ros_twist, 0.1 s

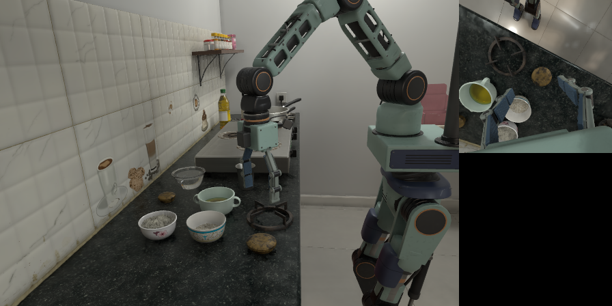R 445 342 157, -1 -2 -100, -66 75 0, 107. Base. Camera 346 1113 501, 21 -93 -29, -98 -20 -6

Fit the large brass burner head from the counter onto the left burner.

twist: {linear: {x: -0.004, y: 0.071, z: -0.202}, angular: {x: -0.04, y: -0.05, z: 0.12}}
gripper: {position: 0.107}
cmd_vel: {linear: {x: 0.000, y: 0.000}, angular: {z: 0.00}}
